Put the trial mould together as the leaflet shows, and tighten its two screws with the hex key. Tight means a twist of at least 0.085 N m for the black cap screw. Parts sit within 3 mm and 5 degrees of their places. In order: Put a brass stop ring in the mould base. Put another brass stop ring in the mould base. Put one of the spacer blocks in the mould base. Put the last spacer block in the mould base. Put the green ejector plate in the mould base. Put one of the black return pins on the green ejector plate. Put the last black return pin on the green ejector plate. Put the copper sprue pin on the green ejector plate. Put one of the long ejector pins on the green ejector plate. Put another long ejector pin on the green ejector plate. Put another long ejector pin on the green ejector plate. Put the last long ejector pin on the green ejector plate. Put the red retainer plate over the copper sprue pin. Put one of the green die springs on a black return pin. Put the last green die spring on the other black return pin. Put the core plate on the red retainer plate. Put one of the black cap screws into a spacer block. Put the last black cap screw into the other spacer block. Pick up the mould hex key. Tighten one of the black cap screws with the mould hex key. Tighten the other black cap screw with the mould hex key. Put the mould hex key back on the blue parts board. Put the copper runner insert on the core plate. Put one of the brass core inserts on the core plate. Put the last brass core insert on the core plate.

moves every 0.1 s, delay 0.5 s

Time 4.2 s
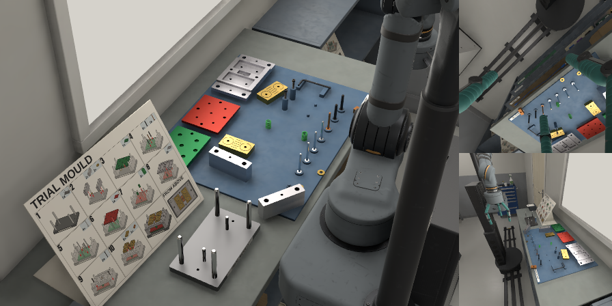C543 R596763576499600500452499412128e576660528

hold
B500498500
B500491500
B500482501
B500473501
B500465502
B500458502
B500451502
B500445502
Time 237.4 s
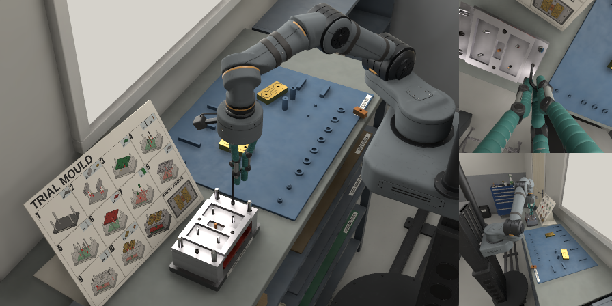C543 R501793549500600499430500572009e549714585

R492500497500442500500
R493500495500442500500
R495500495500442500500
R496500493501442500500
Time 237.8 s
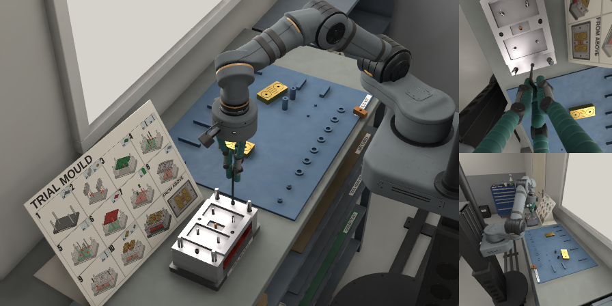C543 R498793551501600500402501481009e546712585

R497500492501442500500e497502493
R499500492500442500500
R501500493500442500500
R503500493500442500500
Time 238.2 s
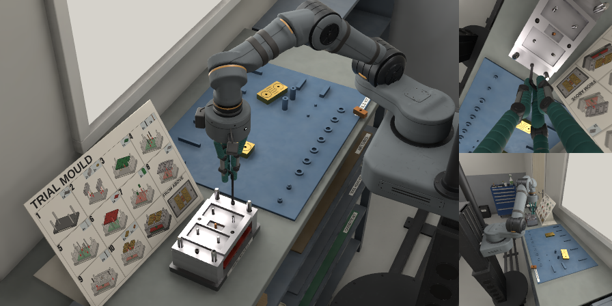C543 R495793550501600500443500418009e543711583

R505500493501442500500
R506500494501442500500
R507500496500442500500
R508500498500442499500e504499501
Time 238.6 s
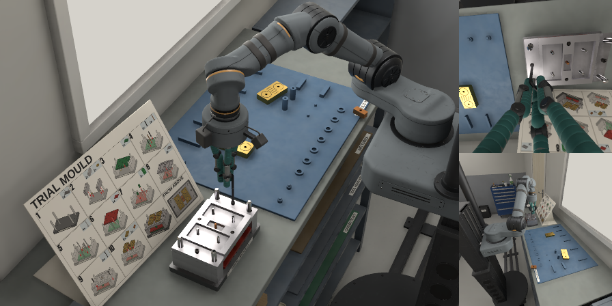C543 R494793547500600501529501404009e542711580

R508500499501442499500
R508500501501442500500
R507500502500443500500
R506500504500450500500
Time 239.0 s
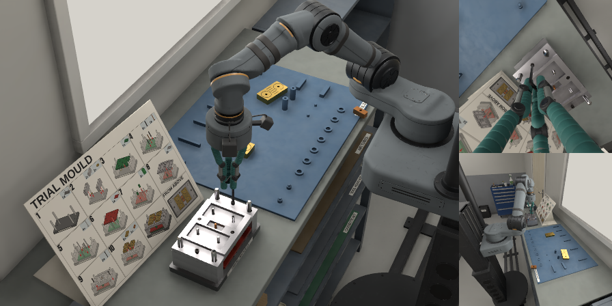C543 R496794544499600501593501462009e543709578

R505500504501460499500
R503500503501472500500
R501500502500483500500
R501501501500492500500
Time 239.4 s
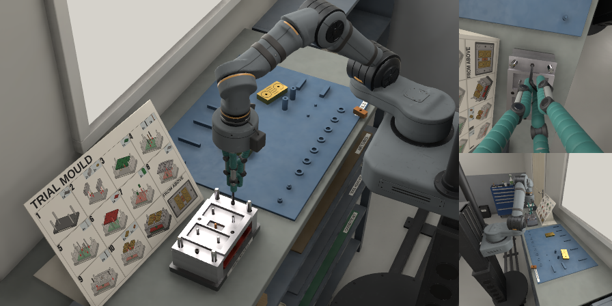C543 R499794543499600500587500549009e545707579

R500502501500497500500
R500503500
R500503500
R500502500
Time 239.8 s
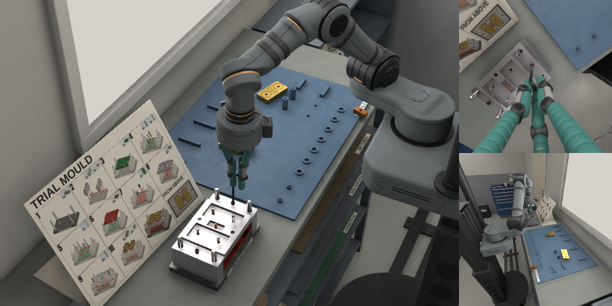C543 R501794545499600500540500592009e547704580

hold
hold
R499500499500512500500
R497500497500526500500
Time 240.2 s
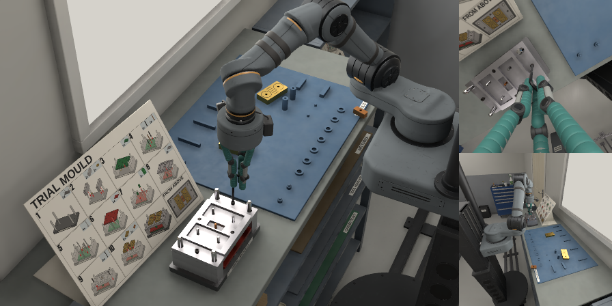C543 R501794545500600500535500594009e547705580

R496500497500536500500
R495500497500542500500e496508497
R493500497500549500500
R492500498500554501500
